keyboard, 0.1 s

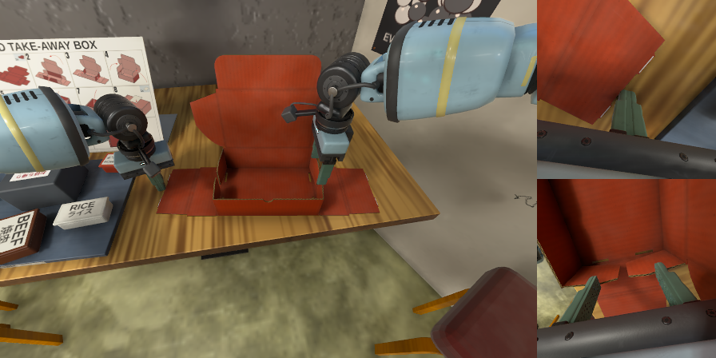R 122 375 357, -2 100 1, -3 -1 100, 75. L -286 447 354, -2 100 0, -90 -2 -43, 0. Base. Head 0 50. Camera 459, 0 76 64, 100 0 0

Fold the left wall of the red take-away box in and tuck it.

-
